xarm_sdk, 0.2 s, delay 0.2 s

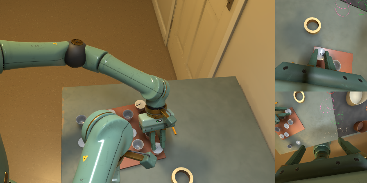R 466 -94 281, 0 0 -100, 0 -100 0, 110. L 639 100 62, 10 -49 -87, -98 -19 0, 22. Camera 463 -356 951, 11 61 -79, 99 -8 8
right.set_servo_cartesian([465.5, -93.6, 280.7, 180.0, 0.1, 0.0])
right.set_gripper_position(850)
left.set_servo_cartesian([639.2, 100.5, 61.7, 180.0, -30.0, -78.8])
left.set_gripper_position(170)

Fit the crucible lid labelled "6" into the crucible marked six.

right.set_servo_cartesian([465.4, -93.6, 280.7, 180.0, 0.1, 0.0])
left.set_servo_cartesian([639.3, 100.7, 61.2, 180.0, -30.0, -78.8])
left.set_gripper_position(0)
